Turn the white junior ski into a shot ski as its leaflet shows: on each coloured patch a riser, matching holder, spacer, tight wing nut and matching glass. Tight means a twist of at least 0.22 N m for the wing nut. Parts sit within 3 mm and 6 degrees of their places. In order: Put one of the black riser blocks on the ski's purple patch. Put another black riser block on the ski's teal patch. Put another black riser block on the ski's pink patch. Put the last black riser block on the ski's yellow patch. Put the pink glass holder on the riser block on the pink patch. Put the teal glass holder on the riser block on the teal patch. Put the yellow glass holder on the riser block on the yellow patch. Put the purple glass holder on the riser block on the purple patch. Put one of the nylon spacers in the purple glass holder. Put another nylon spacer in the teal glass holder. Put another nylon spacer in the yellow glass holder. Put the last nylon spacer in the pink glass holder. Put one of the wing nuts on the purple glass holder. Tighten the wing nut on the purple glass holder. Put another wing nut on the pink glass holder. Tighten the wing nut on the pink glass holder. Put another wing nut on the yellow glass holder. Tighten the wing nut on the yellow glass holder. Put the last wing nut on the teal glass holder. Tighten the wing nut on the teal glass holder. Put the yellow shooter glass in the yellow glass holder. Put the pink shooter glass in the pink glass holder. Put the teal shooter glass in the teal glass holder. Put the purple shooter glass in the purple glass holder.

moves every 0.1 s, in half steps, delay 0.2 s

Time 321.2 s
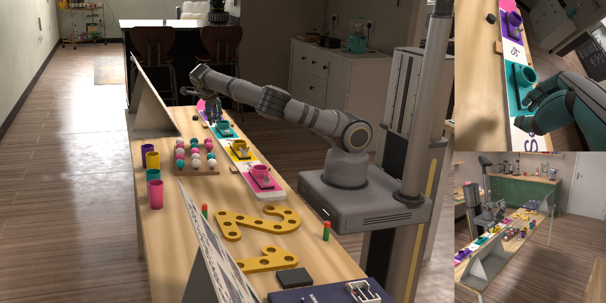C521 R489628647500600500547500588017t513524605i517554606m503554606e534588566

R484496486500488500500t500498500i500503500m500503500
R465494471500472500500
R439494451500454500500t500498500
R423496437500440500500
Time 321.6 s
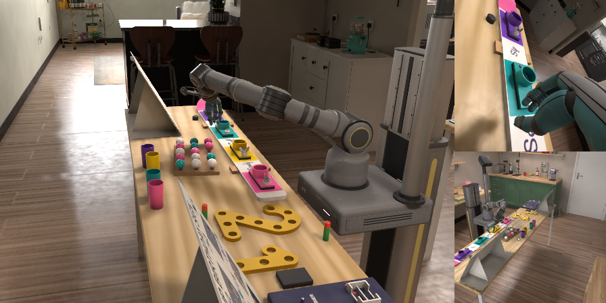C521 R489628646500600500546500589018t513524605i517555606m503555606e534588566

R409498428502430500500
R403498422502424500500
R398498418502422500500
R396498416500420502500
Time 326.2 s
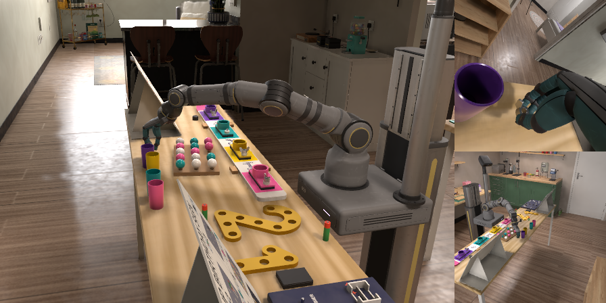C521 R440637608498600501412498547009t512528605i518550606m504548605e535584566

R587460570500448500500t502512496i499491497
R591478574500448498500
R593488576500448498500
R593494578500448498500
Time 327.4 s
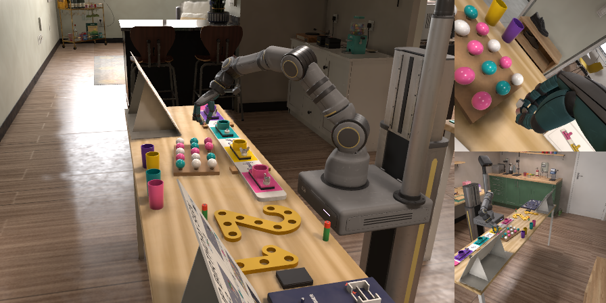C521 R483626643498600500407498464009t513528604i517551606m504548605e555564594

R587522572498452498500
R571532559498458500500
R549542539500468500500
R526542520500480500500
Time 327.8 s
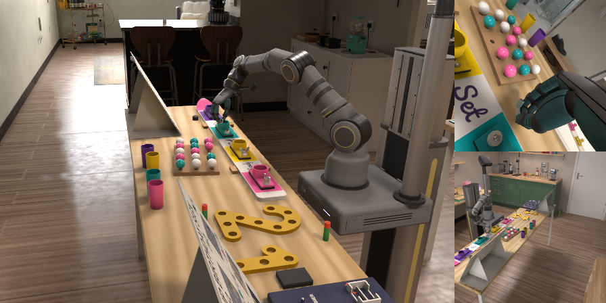C521 R498629655499600499420498439009t513528604i517551606m504548605e556569605

hold
R502512502500496498500
hold
hold
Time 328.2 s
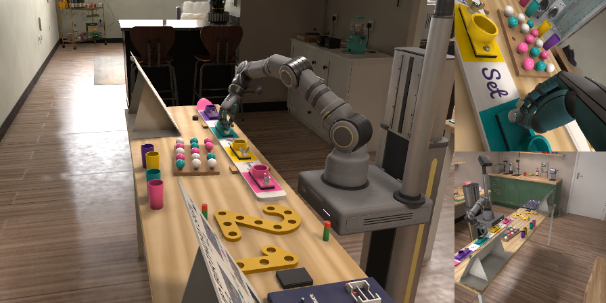C521 R502635658499600498428498430009t513528604i517551606m504548605e556575612

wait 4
R498500498
hold
hold
R498500500494500504500
R498502500490500506500
R498502502
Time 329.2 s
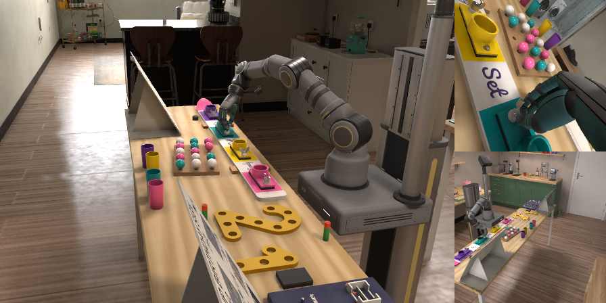C521 R502635658499600499428498430009t513528604i517551606m504548605e556575612

R498504500
R498504500
R498508498
R500510500
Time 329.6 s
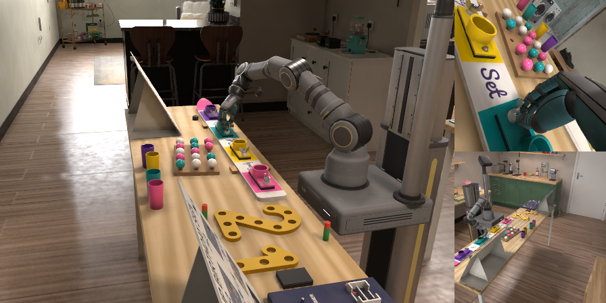C521 R502635659496600494428494430009t513528604i517551606m504548605e556577614

R500510498
hold
hold
hold
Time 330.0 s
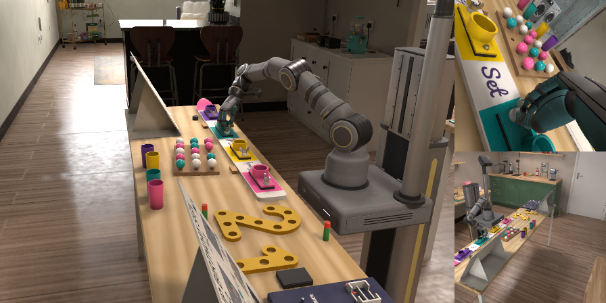C521 R502636659496600494428493430008t513528604i517551606m504548605e556577614

R498500500500528500500
R498500500500560500500
R500498500500600500500
R500500500500628500500e530406405
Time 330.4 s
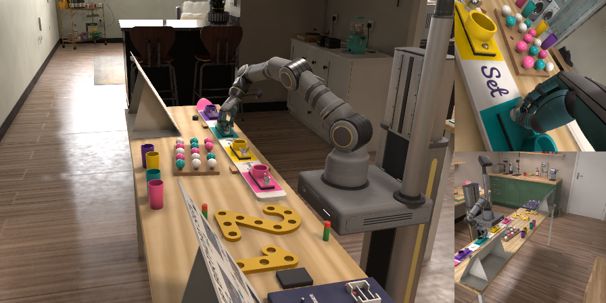C521 R502637659496600494424493435008t513528604i518551606m504548605e556577613

R502500500500644500500
R502500498500650500500
R504500498500646500500
R504502498500640498500t504512496
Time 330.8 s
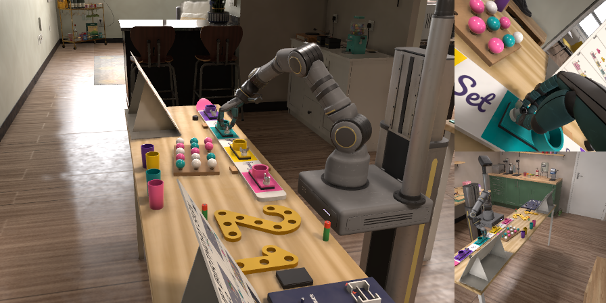C521 R502637659494600498400494498008t512527604i518550606m504547605e561563600

R504504498500632498500e468496393
R502506500502630498500
R500500500504616500500
R498494500506580500500
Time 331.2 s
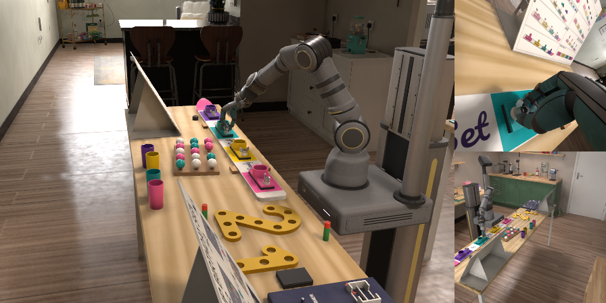C521 R503637658495600501428496569007t513530604i518552606m504548605e563555585

R496490500506542502500
Rt502509498i499488496
hold
hold
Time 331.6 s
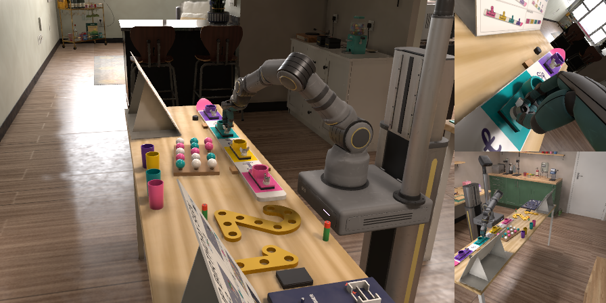C521 R503637658496600505463494593008t513529604i518552606m504547605e549565567

Ri500490497m500499500
R498492500500500498500t502505499i500496499m499500500
R492482500490500494500t500500499i500501500m500501500
R488470498482496490500t500499500
R488464498476466484500t500499500i499502500m501502500
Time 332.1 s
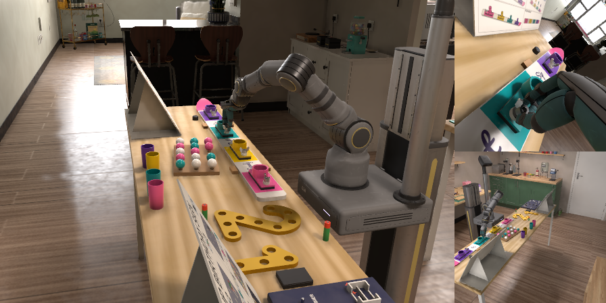C521 R503637658496600505464494593008t512528605i518551606m504547605e548566566

R492466496476430482500t500498500i500503500m500503500
R496472498478396480500t500497500i500504500m500506500e546460597
R498476498480376480500i500502499e534480601
R498486496484368478500t501499500m500504500
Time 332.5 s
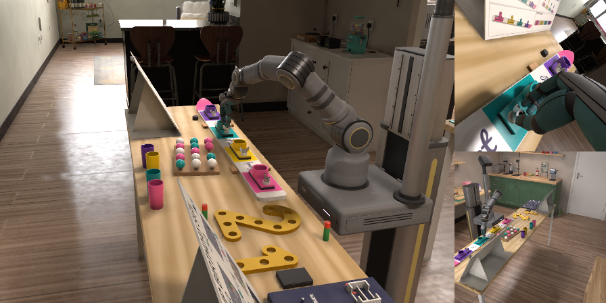C521 R501633658504600494451507587012t512526604i518553606m504549605e550564572

R500494496488364478500
R502498496494362484500
R504500496496360492500
R506500496498358498500
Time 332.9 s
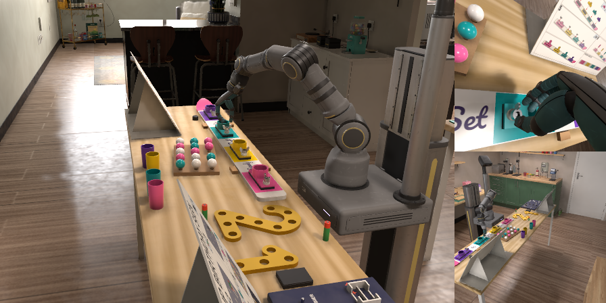C521 R501630657522597493409523534017t513524604i518555605m504554605e554562587

R506500496498360500500
R506500498498360502500e485552560
R506502498498362500500
R508506500498362500500
